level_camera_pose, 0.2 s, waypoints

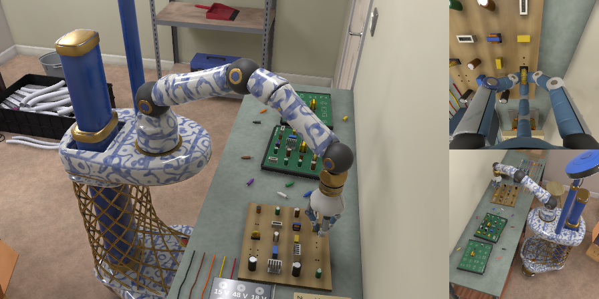R 270 849 751, -1 100 0, 78 1 -63, 6, tips 0 -11 146, 9 5 146, -10 6 146. Base. Camera 940, 0 61 79, 100 0 0
R568712438499600500578501437006t500500500i500500500m500500500 B500500500

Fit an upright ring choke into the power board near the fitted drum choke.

R568712438499600500578501438000t500507496i491495495m509495494 B500499500
